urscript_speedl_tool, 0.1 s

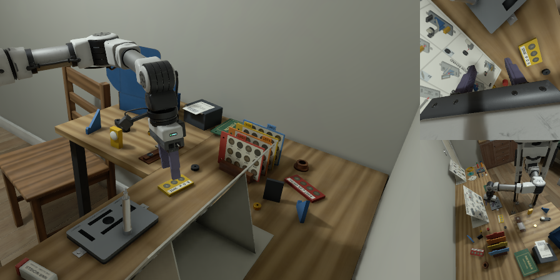R -57 454 677, 16 98 -11, -43 17 89, 60. Base. Camera 606, 4 48 88, 100 -9 0

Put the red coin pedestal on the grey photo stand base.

speedl(in_tool([-0.133, 0.019, 0.046, 0.22, -0.05, -1.41]), a=5)
rq_move(115)
set_base([0.000, 0.000, 0.00])
